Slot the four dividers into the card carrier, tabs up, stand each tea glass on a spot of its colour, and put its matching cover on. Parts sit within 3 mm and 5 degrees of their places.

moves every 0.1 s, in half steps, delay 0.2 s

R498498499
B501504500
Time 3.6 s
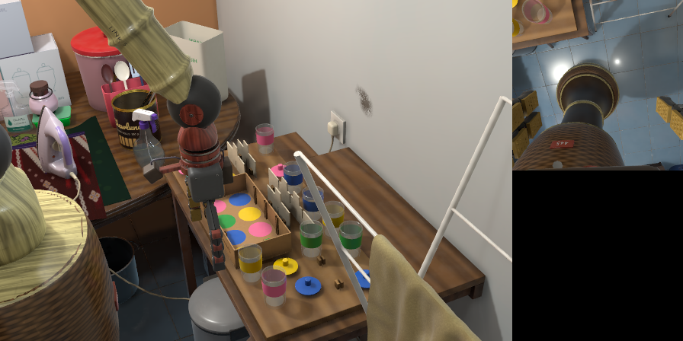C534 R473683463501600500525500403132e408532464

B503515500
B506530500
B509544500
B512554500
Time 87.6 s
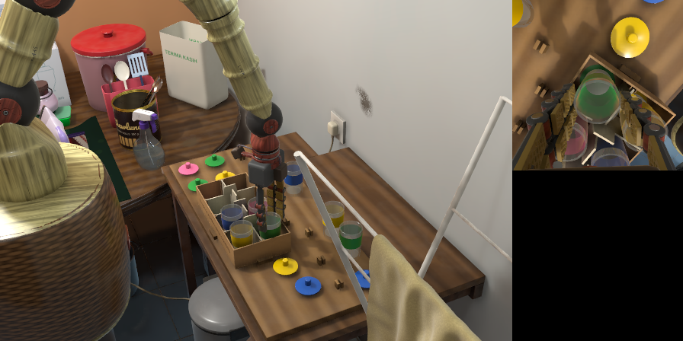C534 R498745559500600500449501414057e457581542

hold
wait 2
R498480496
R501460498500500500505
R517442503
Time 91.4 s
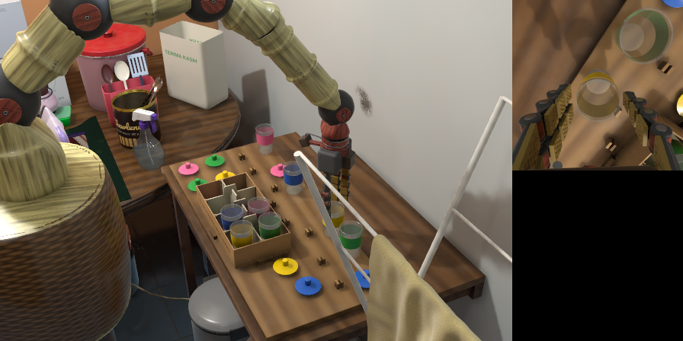C534 R539745569500600501449501414055e471598544

hold
R499496497500500500493
R499496497500500500504
hold
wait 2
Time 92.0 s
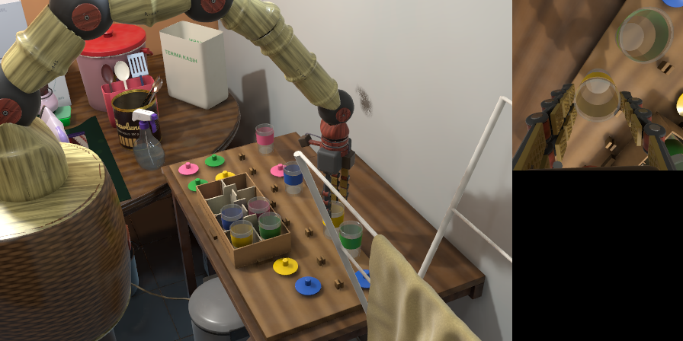C534 R539745569500600501449501414055e471598544

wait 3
R497482498
R496464500
R484440504501496498500
R466424511500490500500
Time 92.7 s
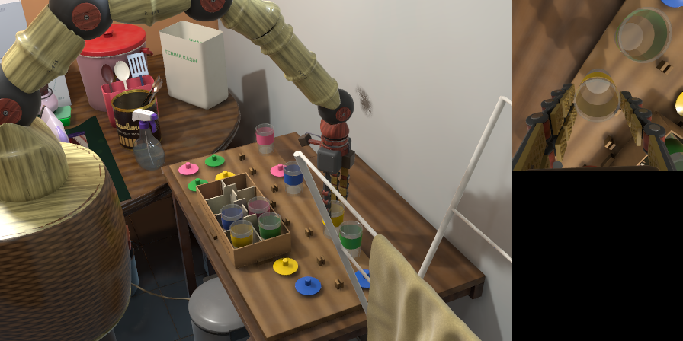C534 R538741569500600501449501414055e470596544

R439420523500480500500
R417422536499472502500
R399436544499462502500
R394444548499454502500
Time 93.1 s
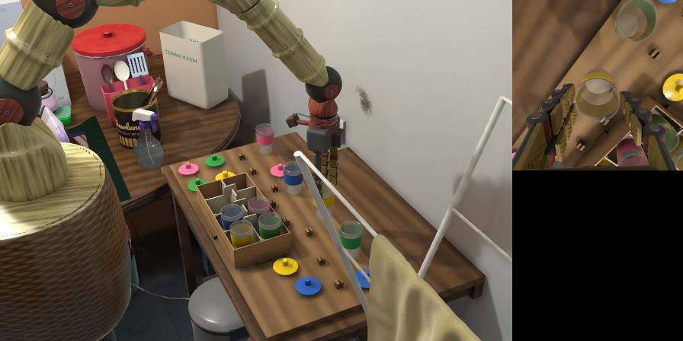C534 R527728573501600501460501408055e461581545

R388456547499448502500
R388460547501446503500
R391470546500450504500
R397478543500456504500
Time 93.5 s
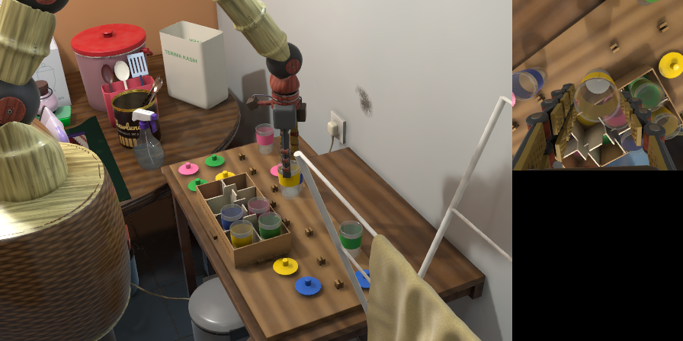C534 R503718585501600501498501400055e447568550

R410490536501466503500
R428500530502476501500
R452508519501486503500
R473512510499492502500
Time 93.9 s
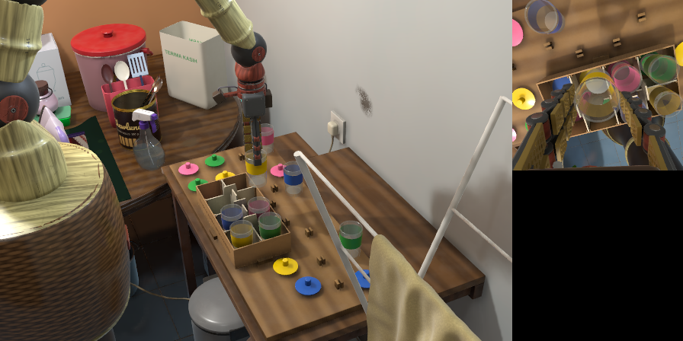C534 R486717592500600500520500402055e437563554

R489508503
hold
hold
hold
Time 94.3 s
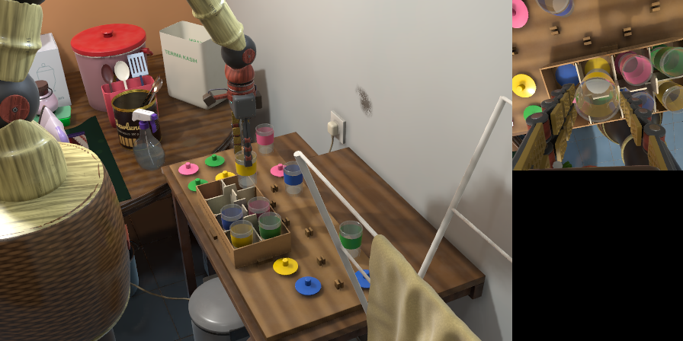C534 R484719593500600500522500402055e437564556

hold
R499512497502500501500
R499530497
R498552496503500499500
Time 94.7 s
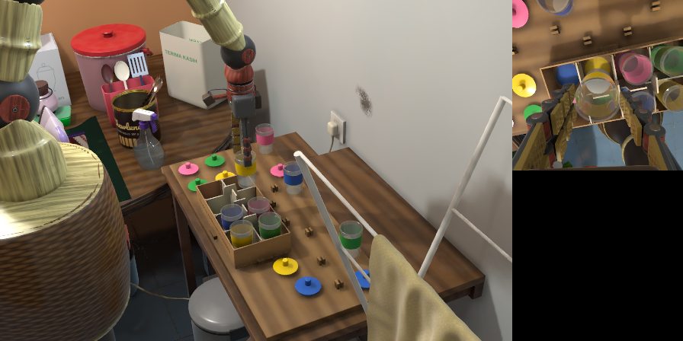C534 R484720593500600500522500402055e437564556

R499564497
R498572496
R499570497
R497558498
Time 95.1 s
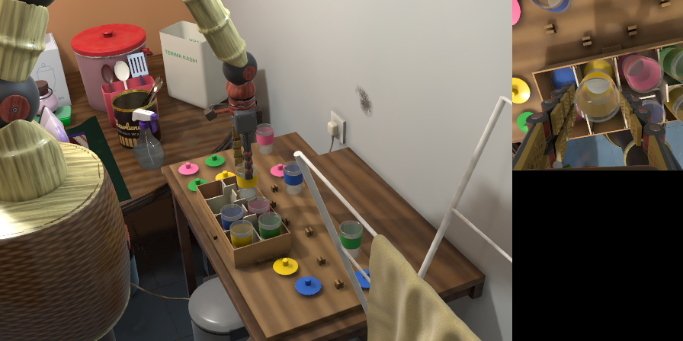C534 R484735593499600501522501402055e442573560

R497542498
R498526496
R498516496500500500510
R499506497500500500505
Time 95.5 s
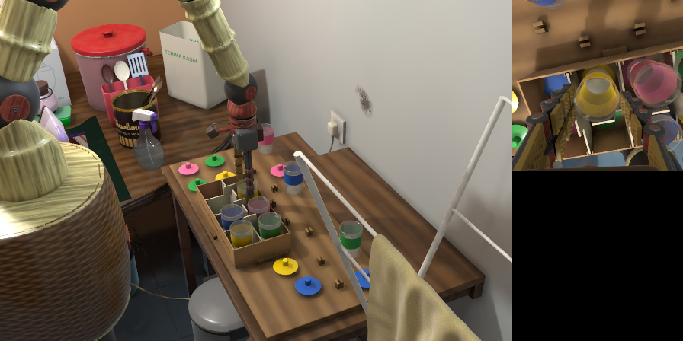C534 R484743593500600501522501402055e445581563

hold
hold
hold
hold
